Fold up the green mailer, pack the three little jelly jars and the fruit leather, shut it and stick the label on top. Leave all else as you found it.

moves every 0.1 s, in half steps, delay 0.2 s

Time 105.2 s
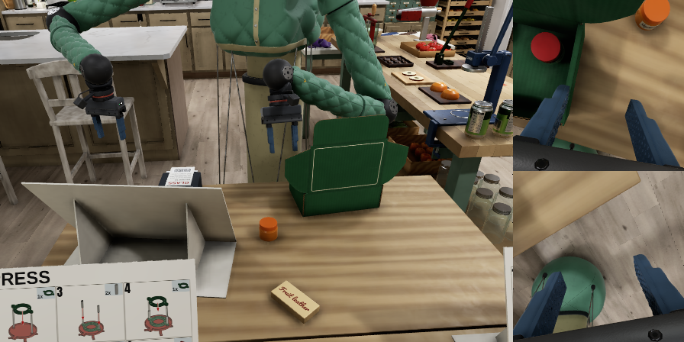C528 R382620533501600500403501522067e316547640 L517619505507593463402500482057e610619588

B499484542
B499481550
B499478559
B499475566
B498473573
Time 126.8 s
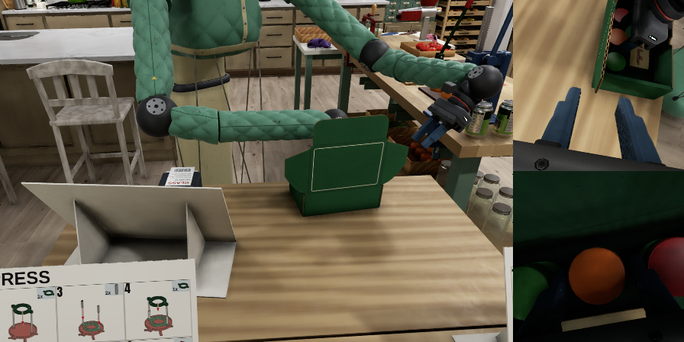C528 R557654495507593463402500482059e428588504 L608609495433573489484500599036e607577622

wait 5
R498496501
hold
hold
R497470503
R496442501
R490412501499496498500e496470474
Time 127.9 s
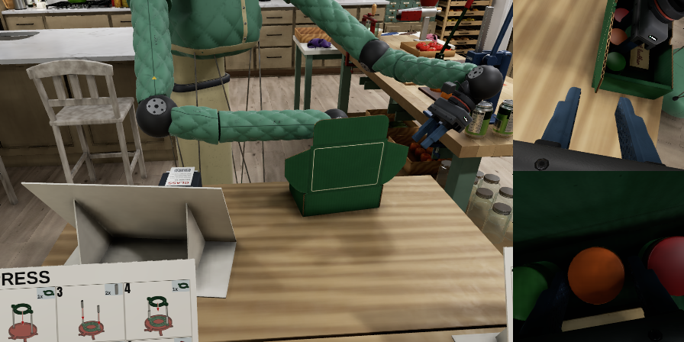C528 R557654496506593463402500482057e428587504 L608610495433573489484500599036e607577622

R477402504500488497492e480462467
R448406508498472494500e437458462
R419428510496454493479e391456463
R395448507495442488500e355448464
R384454500495434486500e333434470
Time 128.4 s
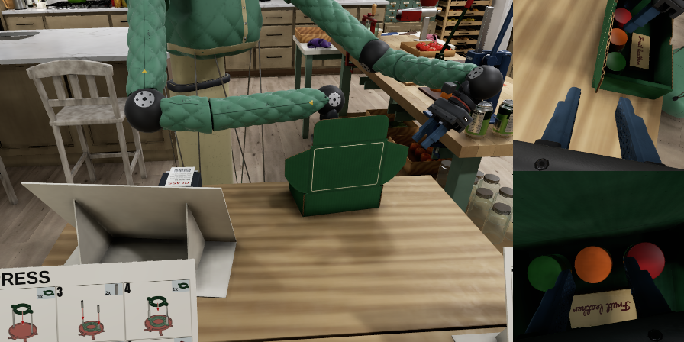C528 R552634496512592463404502472049e420580497 L608610495432573489484500599036e607577622

R384460492495434486500e334426480
R391458484493432485500e336414489
R404460475493432485500e353408496
R413460467491432484500e365402501
R430462460493434482500
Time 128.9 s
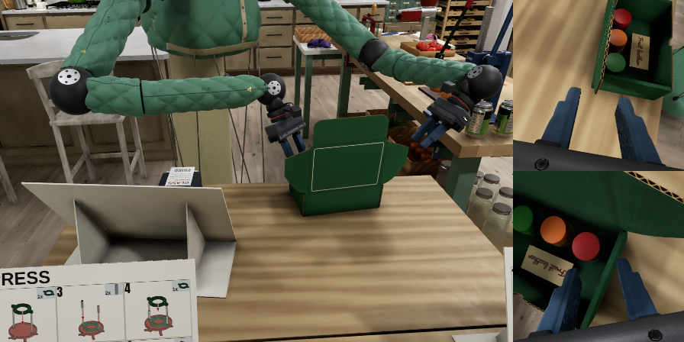C528 R522621495544587475439508421036e370558491 L608609495433573489484500599036e606577622

R445464458491436484500
R466464452491440484500
R485470455490446485500
R499472459490450485500e504456483
R508478467489458488500e518474481
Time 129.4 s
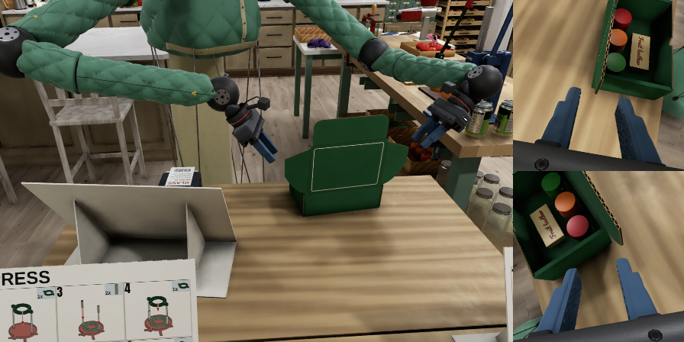C528 R507613484563578500491506401036e350537491 L608609495433573489484500599036e606577622

R510482472492470491500e522492486
R506490492497486497500e519504491
R501494502499496498500
hold
hold
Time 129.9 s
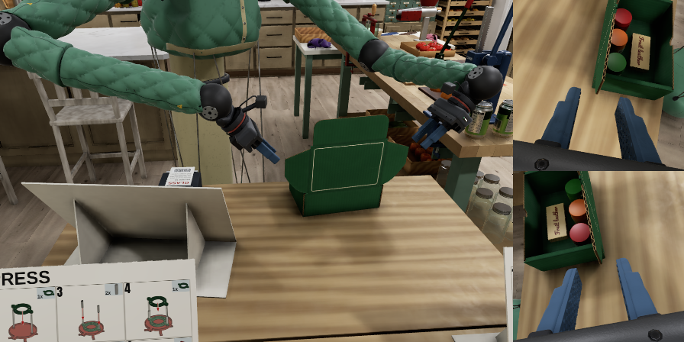C528 R509609477567573512518500402036e351533489 L608610494433573489484500599036e607577622

hold
hold
R504498505
hold
hold
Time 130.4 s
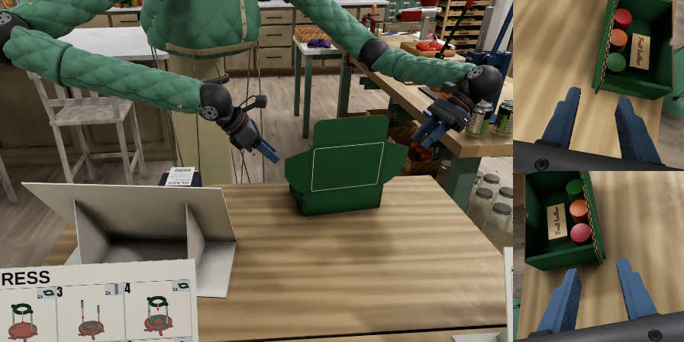C528 R509609477567573512518500402036e351533489 L608610495433573489484500599036e607577622

hold
R511508504 L490508501
R524522506501500502500 L477522498503500500500
R535536509503500500500 L466536495
R539540511503502500500 L462542493503498500500
R535536509 L465538496
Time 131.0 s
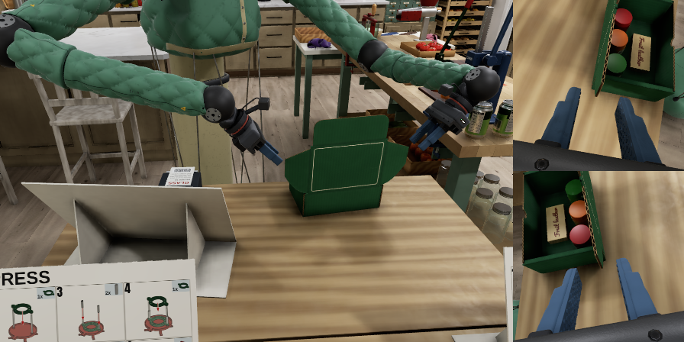C528 R512612478567573513518501402036e356536488 L605613494433573490484499599036e604579621

R529526509500500500464 L470526499500500500464
R517516507 L483514502
L491504502
R501498504 L497498503
hold
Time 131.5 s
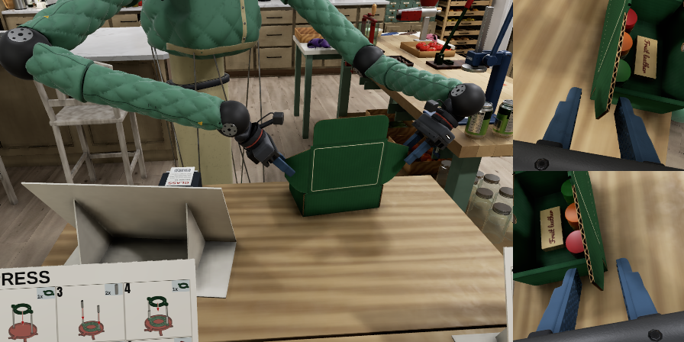C528 R519620479567573513517502402022e362541487 L598621492433573490483498599013e601583621

hold
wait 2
R502500509498512501500 L498496507500488500500
R505500514498526501500 L496496514500474500500
R504500523498538501500e505536512 L491496521499462498500
R505500527500544500500e501554520 L490498522500454500500
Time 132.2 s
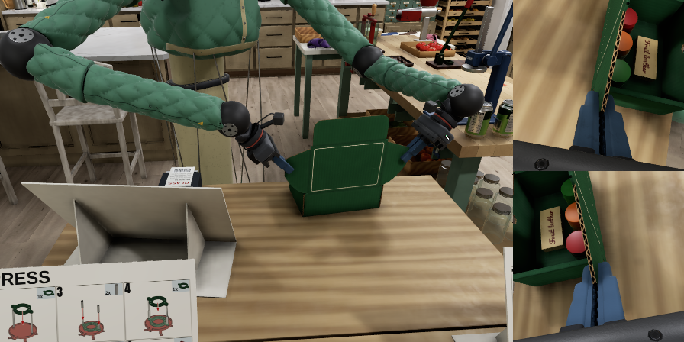C528 R519620479568573509512502401002e361542487 L598621493433573487478498598002e601585625

R508502530500550500500 L486498523500448500500
R511502531498556501500 L484498524497444500500
R513502531497558500500 L480498526497442500500
R518502532496560498500 L478500524496438501500
R519504531495562497500 L476500524494438502500
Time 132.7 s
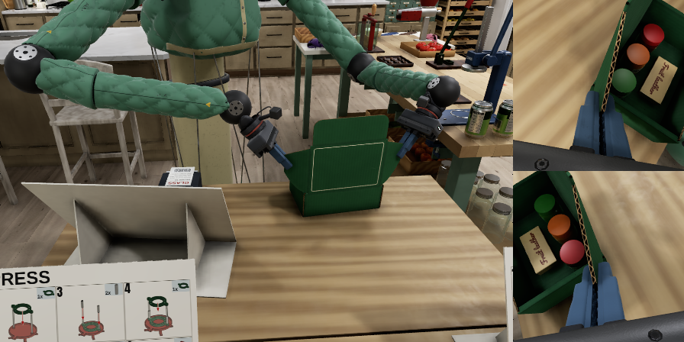C528 R519620485564574479469500405002e360558495 L595621498446574459439500579002e600597647

R521504530493560495500e570596532 L474502522493442501500
R522506528493560495500e581594533 L473502521491442502500e440556553
R525506529492558494500e587606549 L472504519487442503500
R525508526489556494500 L469506516486442505500
R522510526488554492500 L471506515484446506500
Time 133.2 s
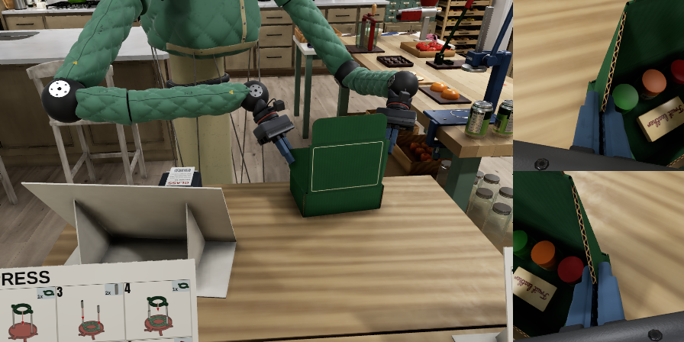C528 R523621492545570444424497436002e376583505 L590621504477570433406503535002e587611665

R521510524486550491500 L471506512484450506500
R520510523485544489500 L475506511481456506500
R517512520484536488500 L478508511480464504500
R511514519481528490500e552534532 L481510514476472503500
R507518520475520490500e538524525 L485514516472480501500
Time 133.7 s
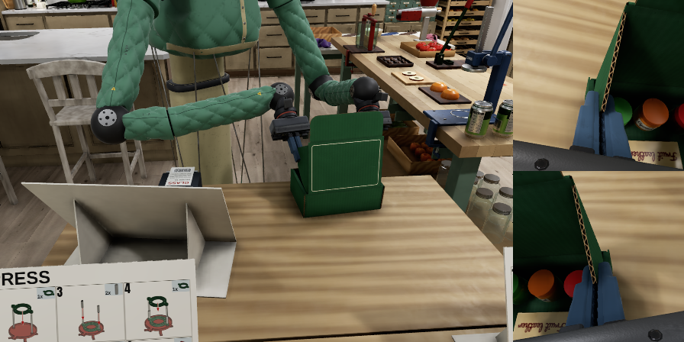C528 R528623498519558421403498476002e396602518 L583624507509559420401502490002e559626672

R503522521470514489500e524520522 L486518517465488499500
R500526521467504492500 L492522518462496496500
R496528520466498495500 L496524520462502493500
R496524517469494498500 L499522517469504492500
R495520512475494498500 L502518514477506491500
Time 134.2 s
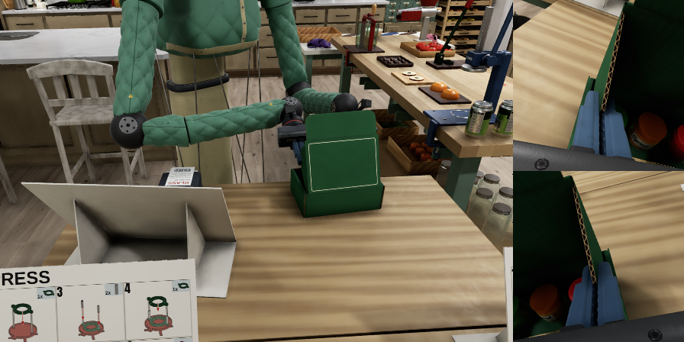C528 R530628502512534407401503488002e401606523 L581629511520534408403497478002e542632684

R495512507486496499500 L501508510486506493500
L500502506
L498496501500500500500
R498500501500500500500
hold
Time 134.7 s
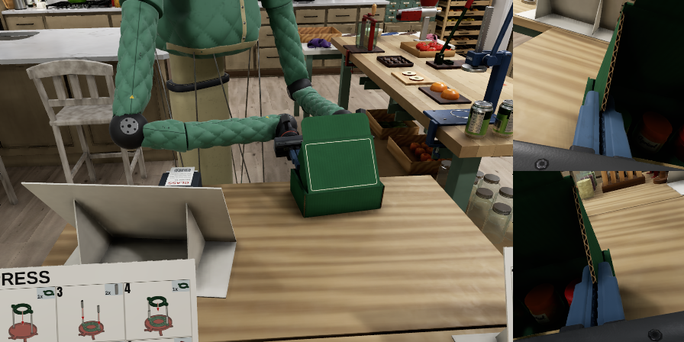C528 R529632504515519403401501484002e400607524 L581632513518519403402499482002e545630689

hold
hold
hold
L497494500
hold
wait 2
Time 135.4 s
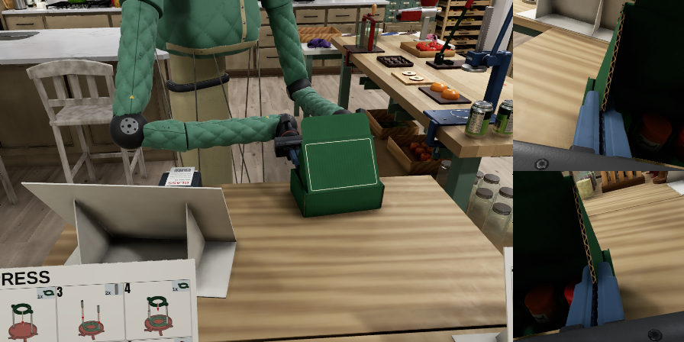C528 R529632504515519403401501485002e400607524 L581632513518519404402499481002e545630689

hold
L497496503500500500522
hold
L495494510
L492492531
L492488552502502499500
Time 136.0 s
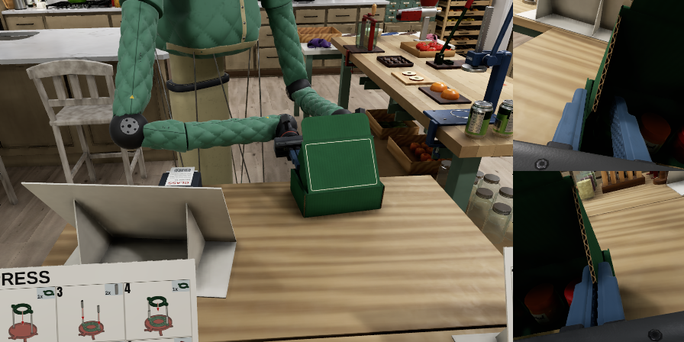C528 R529632504516519403401501484002e400607524 L581632513518519404402499481024e544630690

L496480565507508496500
L506468561513514491500
L521462540521524484500e645438538
L536458519530534479500e675420509
L546452505537542473500e683410481
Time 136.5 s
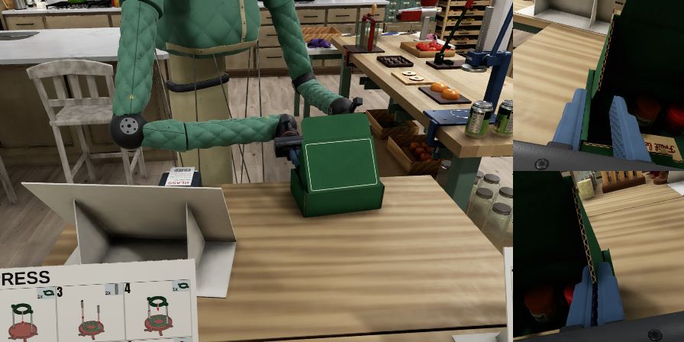C528 R529632504516519403401501484002e400607523 L581626526511527404401506491024e560623704

L548442498545548469500e661414453
R498498501 L542430490548552466507e622434421
L528418481549554465500e584454387
L513412470548552466515e554472358
L503402460546550468500e533476331
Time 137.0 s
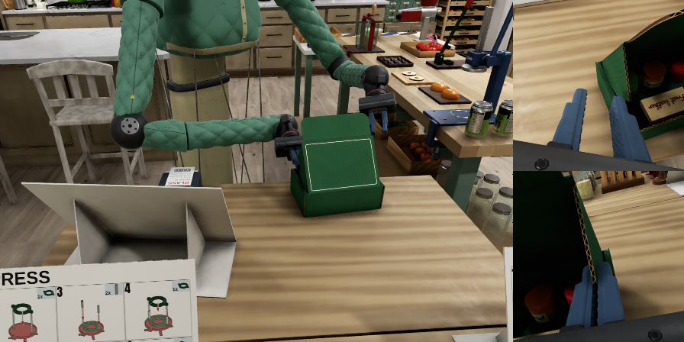C528 R529632504515518403401501485002e400607524 L592612525486561422411527537031e594606691

L490408458546548468509e517476318
L475416459545546469500e525456325
L456434459543544470500e536434341
L436450460542544469500e533424349
L414474466540544470500e513432359
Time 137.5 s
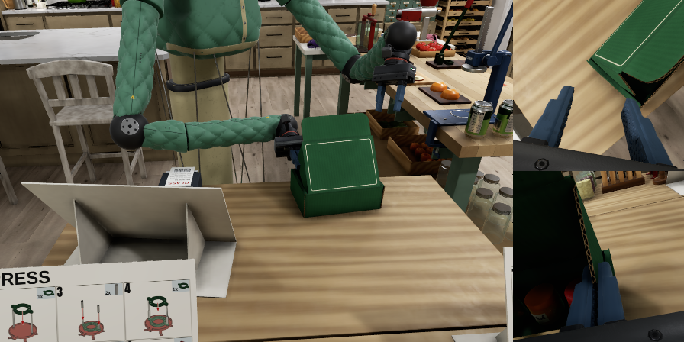C528 R529632504515518403401501485002e400607524 L589591515482590460444524580048e602596651

L395490467542542472500e491444365
L393504471537538473500e486446377
L410520482528530481500e502442414
L439534497518520487500e524440455
L469546511509510495500e538446488
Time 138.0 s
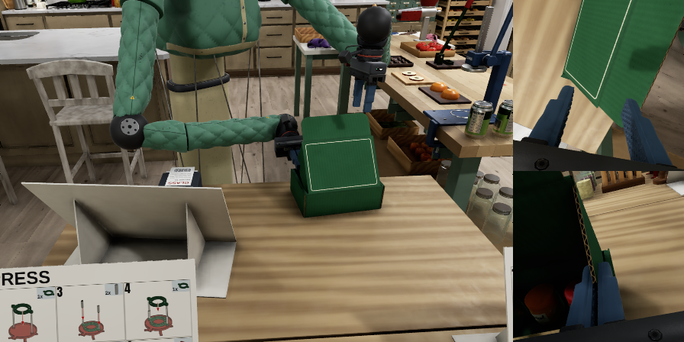C528 R529632504516519403401501484002e400607524 L565590507497600496479503598048e603581621

L490554519e542454511
L498558523e542458521
L499556520498500501500e530468516
L499560511e512492511
L500560500
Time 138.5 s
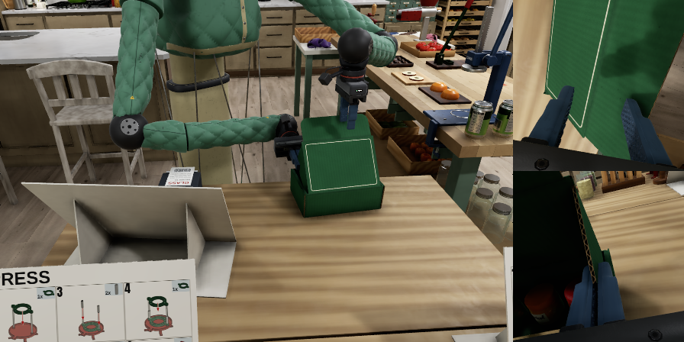C528 R529632504516518403401501484002e400607524 L561604510500600500484500599048e613568623

L502562490501498502500
R498498501503500500522 L502550485501498502503
L501538486501500502500
R498498507 L499526490500500500500
R499498517e507500499
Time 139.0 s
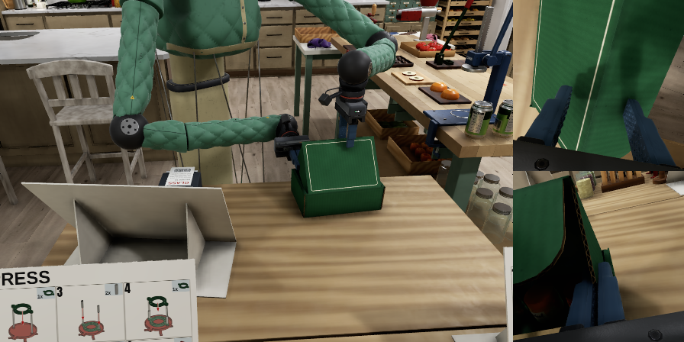C528 R529632504515519403401500485002e400607524 L562616508499600503484497599053e611571622

R495500534e507504505 L497506500
R491502550e506512516 L497506503493500501500
R485506558510500502490e498516523 L498508504489500499500
R478506545525500505500e488510516 L498510504485498498500
R471508525538500507500 L498512504482498497500
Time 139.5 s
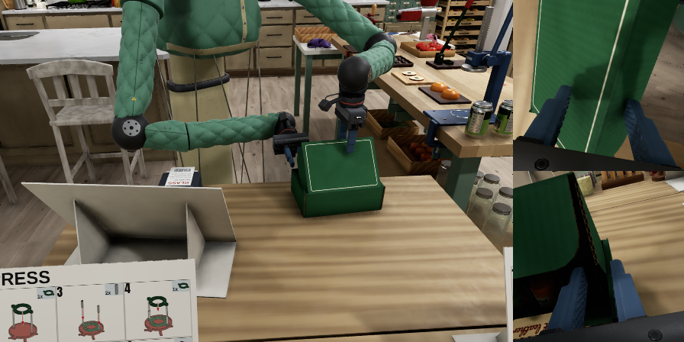C528 R527633513516522404401501484021e400609526 L562619508500600501485499599053e611572623

R473510502539500508500 L497516505479500497500
R479518491535498507500 L498520507476500497500
R488522486521500503500 L498524510470500497500
R495520488508500501500 L499524511469498495500
R499514496e506496495 L499524514469498495500
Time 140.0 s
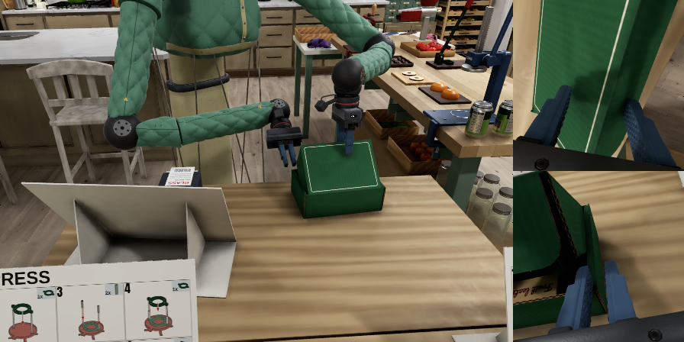C528 R522638514514549414401500484014e393609528 L561623510503599483485517597053e613576633

R500506500 L498524513469500495497
L496528514468500496496
L498528513468500496500
L499526511470500497500
L498524510473500497500
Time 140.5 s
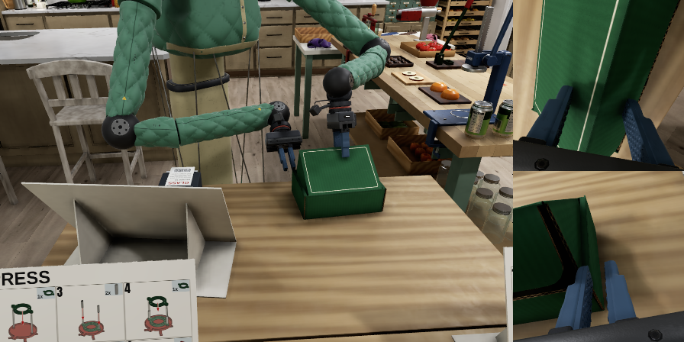C528 R522639514515550414401501484014e393609527 L561630513507590458486543589050e614582649

L498526510478498496500
L498526513492498499500
L496524517515498502500
L496520520535500507504
L494516521550500509500
